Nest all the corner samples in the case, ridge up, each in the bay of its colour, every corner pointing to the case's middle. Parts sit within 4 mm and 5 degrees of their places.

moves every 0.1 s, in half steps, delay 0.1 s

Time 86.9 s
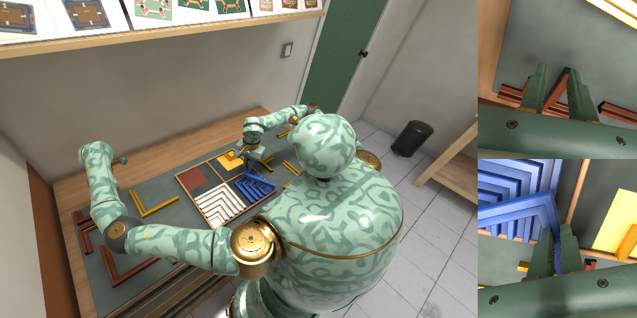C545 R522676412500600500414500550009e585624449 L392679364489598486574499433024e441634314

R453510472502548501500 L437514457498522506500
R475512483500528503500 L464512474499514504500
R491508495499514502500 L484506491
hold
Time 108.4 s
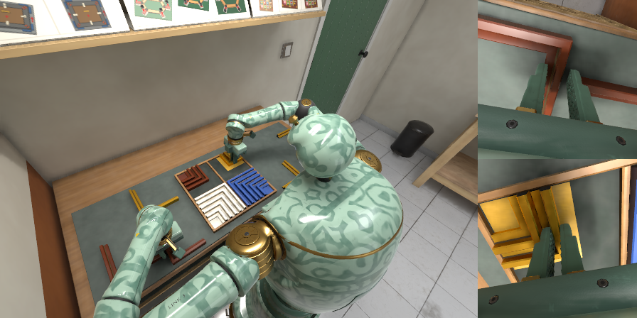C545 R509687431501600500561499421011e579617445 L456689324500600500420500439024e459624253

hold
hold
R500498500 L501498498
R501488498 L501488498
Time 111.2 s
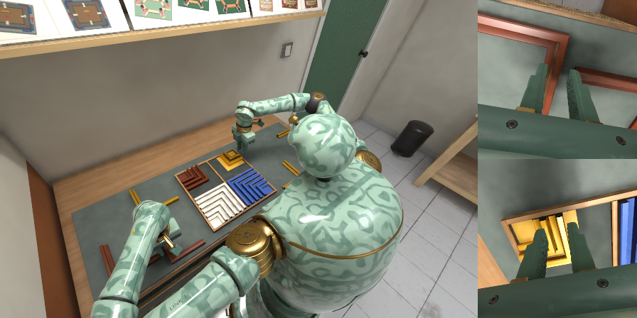C545 R518676439501600500561499421024e589611448 L455684325501600500419500442024e460622252

L502508501
L502518501
L500520500
L501518498500500503500
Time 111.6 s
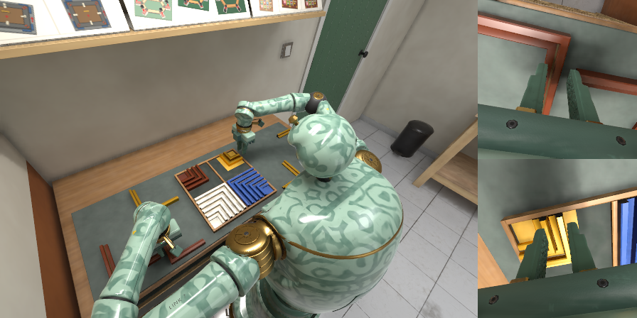C545 R518676439501600500561499421024e589611448 L456686325500600500419500441024e459623253

L501514498
L501510498500500500500
L500504500
L500502500500500500476
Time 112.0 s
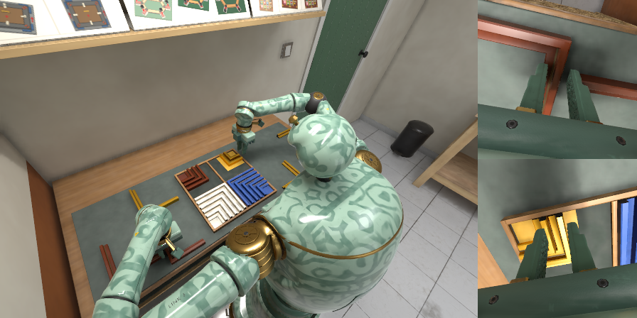C545 R518676439501600500561500421024e589611448 L456689325500600500419500442024e459623253

hold
hold
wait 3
L501496498
L501486498
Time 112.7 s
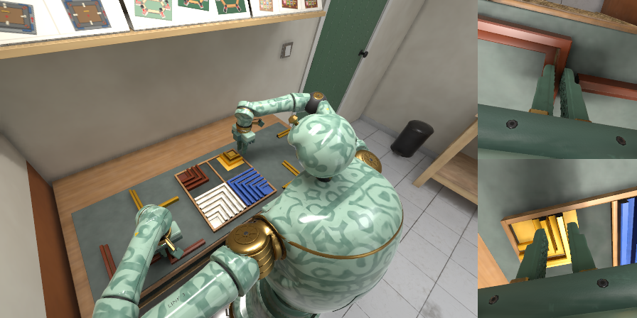C545 R518676439501600500561499421024e589611448 L456689325500600500419500441009e459623253

L501474498
L502462501
R502498501 L502454501
R509492508 L503460508500496500500
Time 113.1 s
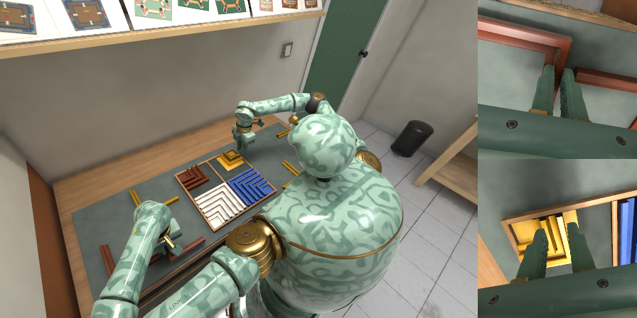C545 R518676439501600500561499421024e589611448 L456682325499600500419500441009e460622252

R520488517 L509472521500488500500
R542490536 L518482544498472499500
R564494558 L526486567498458499500
R579498573 L532488586500448500500
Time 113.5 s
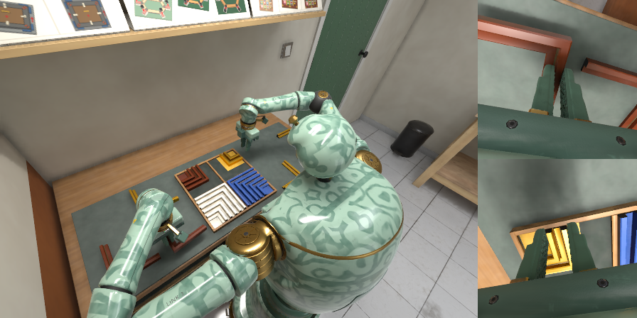C545 R526674447500600500561500421024e598609450 L459677333500600500431500427009e453627261

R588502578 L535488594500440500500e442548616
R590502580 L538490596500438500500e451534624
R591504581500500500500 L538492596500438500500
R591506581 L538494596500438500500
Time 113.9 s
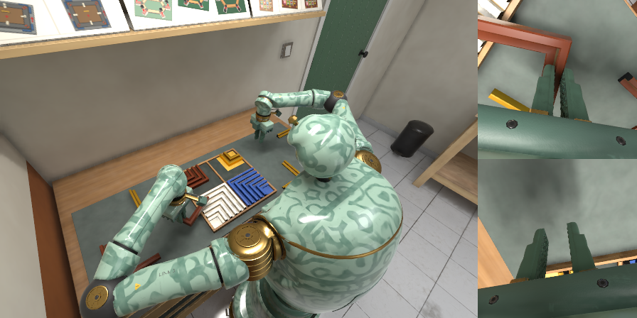C545 R542674462500600500561500421024e611610452 L466675351500600500464500407009e444633280

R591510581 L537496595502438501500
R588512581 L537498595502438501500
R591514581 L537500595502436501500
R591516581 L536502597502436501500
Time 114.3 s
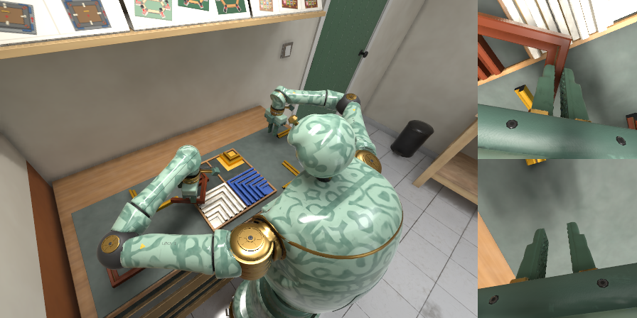C545 R563677482500600500561500421024e629613452 L474675374500600499514499401000e440633312

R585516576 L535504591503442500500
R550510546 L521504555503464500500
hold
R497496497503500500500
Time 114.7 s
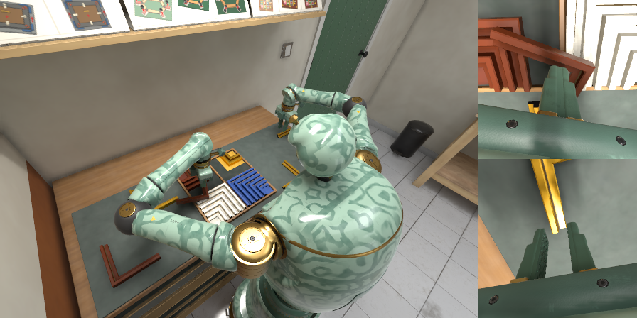C545 R575680492500600499561499421024e634615451 L479676387500600500540500408000e443631325

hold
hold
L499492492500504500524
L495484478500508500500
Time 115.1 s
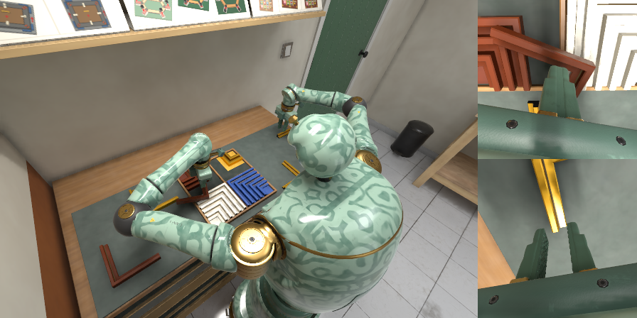C545 R575680492500600500561500421024e634615451 L479675386500600500539500408000e442631324

L490486460500514500500
L488496450500520500500
L490506457498518499500
L494512471498512499500
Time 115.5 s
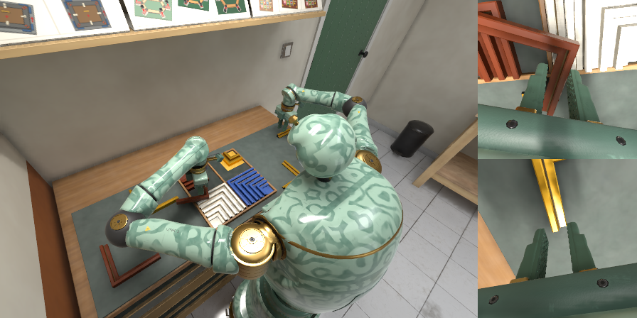C545 R574680492500600500561500421024e634615451 L477674378500600501529501404024e441631317

L496510486
hold
hold
hold
L501510498
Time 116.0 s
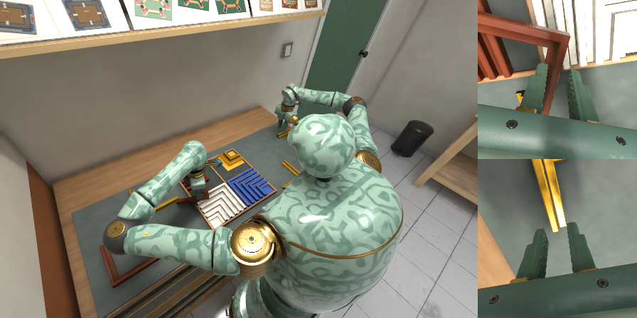C545 R574680492500600500561500421024e634615451 L476676375500600500526500403024e440632313

L500520497
L498524499
L500520500502500501500
L501514498
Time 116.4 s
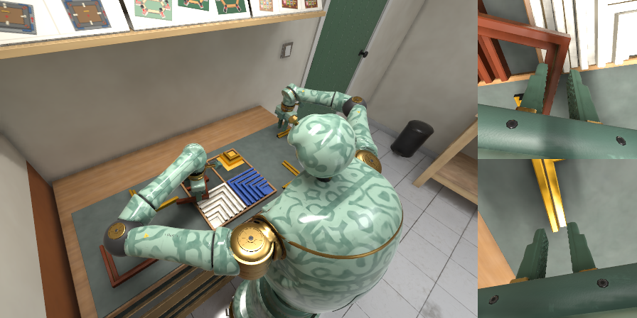C545 R574680492500600500561500421024e634615451 L476679375500600500526500403024e441634313

L501510498
hold
L500502500500500500476
hold
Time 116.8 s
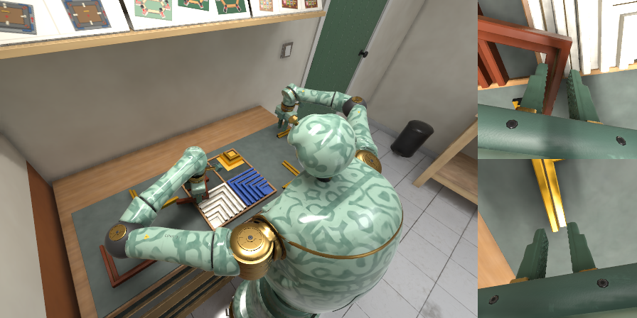C545 R574680492500600500561500421024e634615451 L476682375500600500526500403024e441636312

hold
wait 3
L501498498
L501488498
L501474498
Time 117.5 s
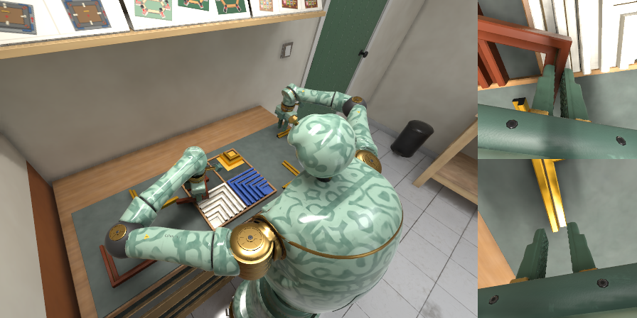C545 R574680492500600500561500421024e634615451 L476682375500600500526500403009e441636313

L501460498
R503498500 L502452501
R506494502 L505456510500496500500
R511492509 L507470522500488500500
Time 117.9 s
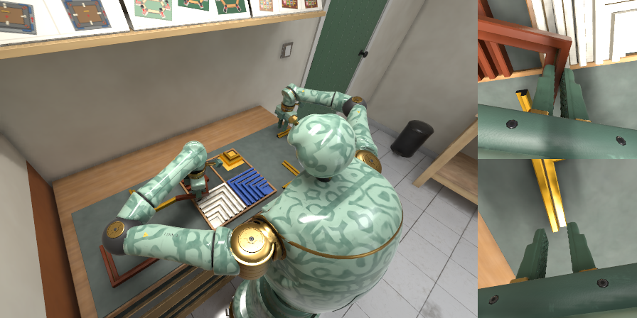C545 R575679492500600500561500421024e634615451 L476673376500600500526501403009e440629314

R523496520 L516488546500476500500
R533506529 L522504566500466500500
R539514534 L526518577500460500500
R536520531 L526526575503462500500
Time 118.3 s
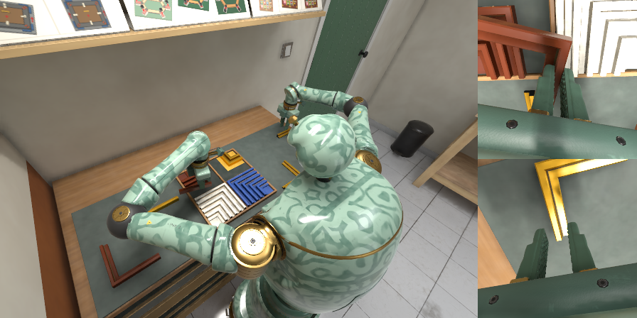C545 R580680497500600500561500421024e636616451 L480672386500600499544499410009e443627327

R526520522500500500500 L518534555503472500500e518524550
R515518513 L511534533503482500500e512530529
R506510505 L505522515
hold
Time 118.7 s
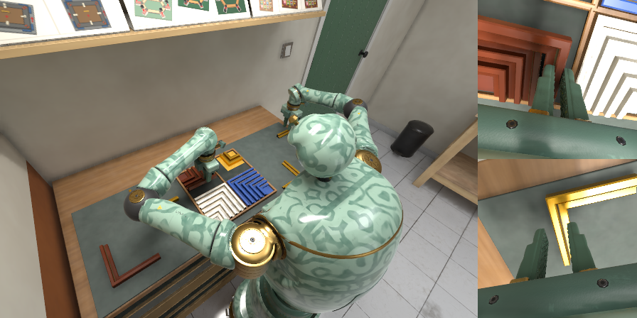C545 R585684502500600500561500421024e636618451 L483678397500600500560500420009e446631335

R501498498 L501500498
R501498498
L500500497500498500500
hold
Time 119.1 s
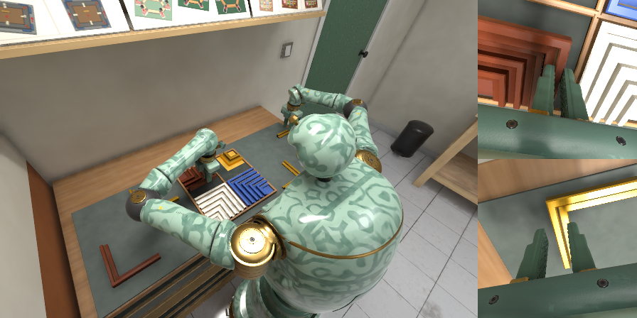C545 R585684502500600500561500421024e636618451 L483679397500600501560500420009e446631335

L500498500
R498498499
hold
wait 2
R501510498 L501512498499500502500
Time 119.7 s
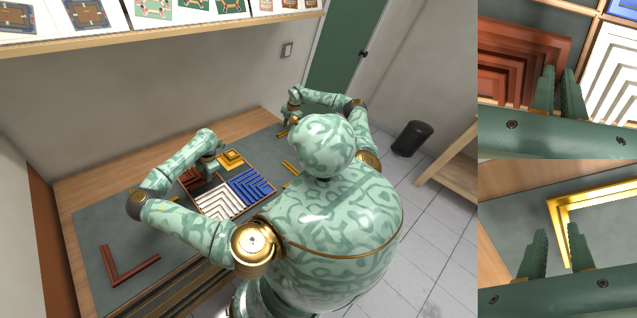C545 R584684502500600500561500421024e636618451 L483679397500600500561500421009e446631335

R500520497 L503524497
R498522499 L501528498
R500518500 L498524499
R501514498 L497518497502500501500
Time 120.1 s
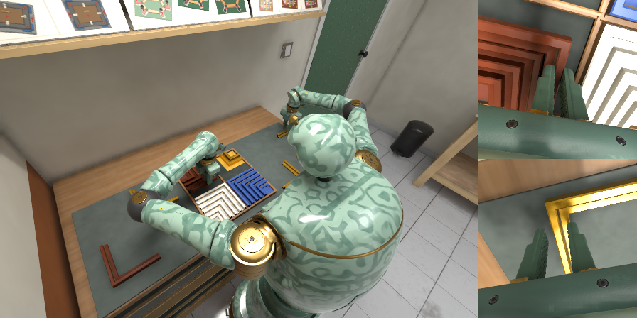C545 R584688502500600500561500421024e635620451 L483684397500600500561500421009e446635335

R501508498 L498514499
R500504500 L498508499
R500502500500500500476 L500504500500500500510
L500500500500500500504
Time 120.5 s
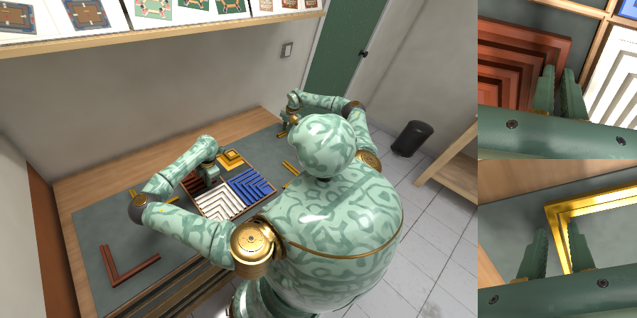C545 R584690502500600500561500421024e635620451 L483686397499600500561501421009e446636334

hold
hold
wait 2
R501498498 L501498498
R501488498 L501488498
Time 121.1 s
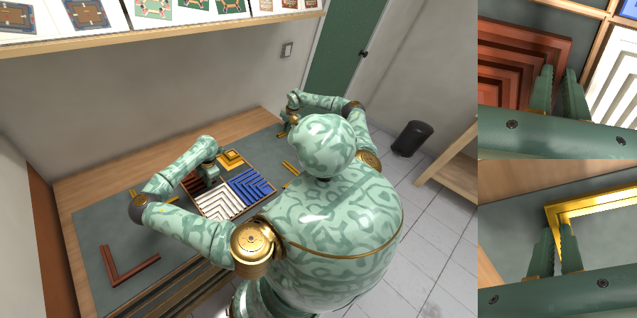C545 R584690502500600500561500421009e635620451 L483686397499600500561500421013e446636335

R501474498 L501474498
R501460498 L501460498
R498452499500502500500 L500454497500500500511
R492460491500510500500 L495462490
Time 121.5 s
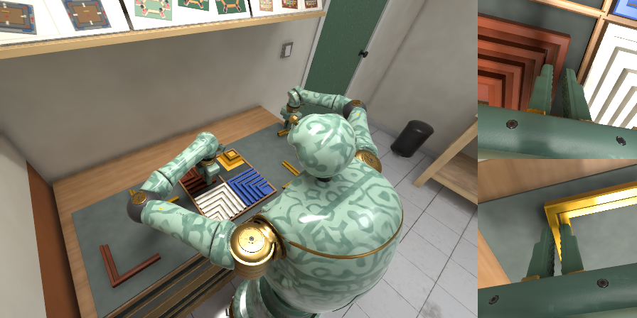C545 R584685502500600500561500421009e636618451 L483682397499600500561501421013e446633335

R483474480500520500500 L487476478
R464484462500542500500 L475488455
R445486445498564499500 L461492432
R429486429498580499500 L451496416
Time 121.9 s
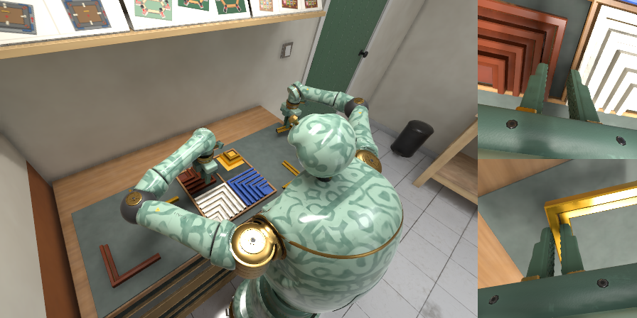C545 R579679496500600500541500409009e635615451 L479676390499600500561501420024e443629325

R423488421500590500500 L445498408
R424490419500594500500 L445498405
R424490419499594502500 L446500403498502499500
R422492419499594502500 L444502402
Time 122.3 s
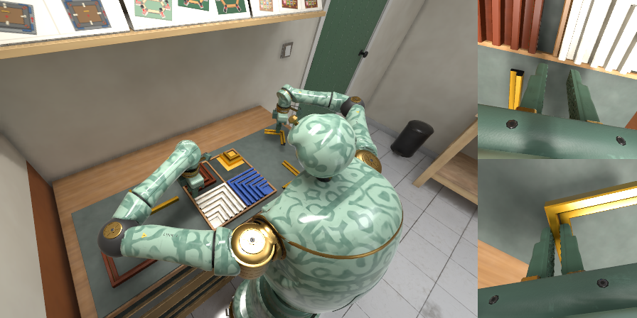C545 R565677482500600500485501401009e631615452 L469675374499600501561501421024e440629308

R420494418498596499500 L444504402
R422496419498596499500e439498506 L443504404
R423498421500596500500 L443506404
R422496419500594500500 L444508402
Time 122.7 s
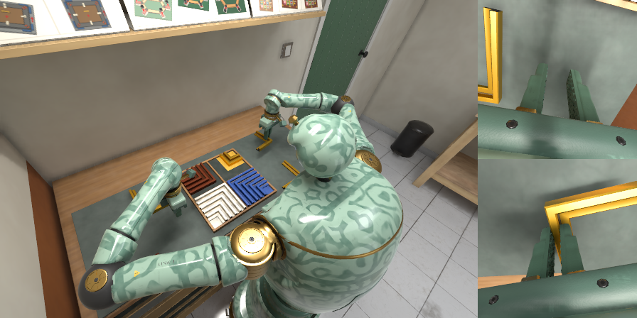C545 R546676462500600500420500440009e617615453 L456676351500600500560501420024e445629277

R422498419500594500500 L444508402500500500500
R422502419500594500500 L445510405
R422504419500596500500 L445512405
R422504419500596500500 L445512405
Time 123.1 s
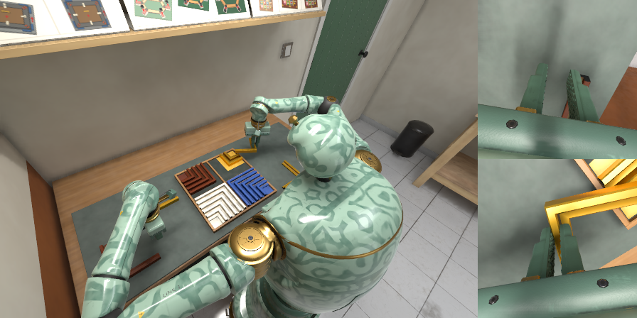C545 R531676447500600500400500496009e604617453 L445678333500600501560501420024e453627261

R425504422502594501500 L445512405
R429506426502586501500 L449514412
R437508435499576502500 L456516423500500500500
R457512455499554502500 L470516446
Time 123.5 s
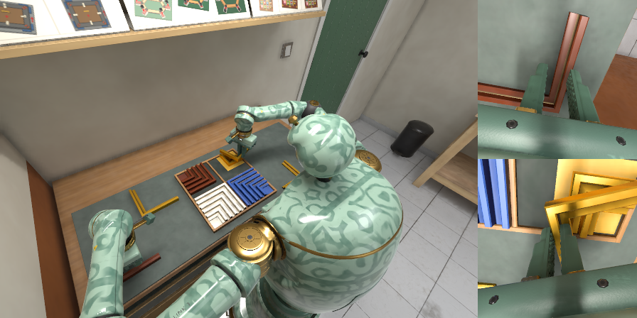C545 R515677431500600501420500560009e586622449 L434681314500600500560500420024e464625248

R475512474499532502500 L482514469e513506488
R491506489500514500500 L493506486
R497502497
R500500500502500501500
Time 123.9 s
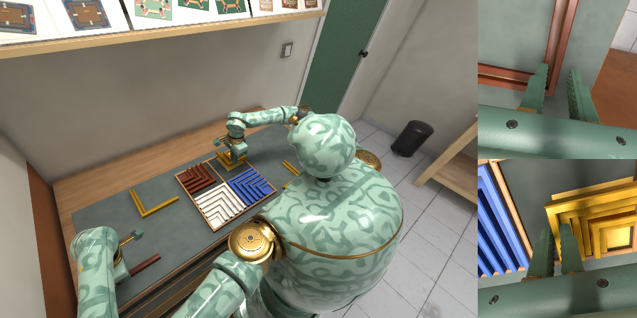C545 R509679424500600500439500579009e578625445 L429684306500600500560500420024e468625244

hold
hold
R500512497 L500510503
R498526496 L502518504
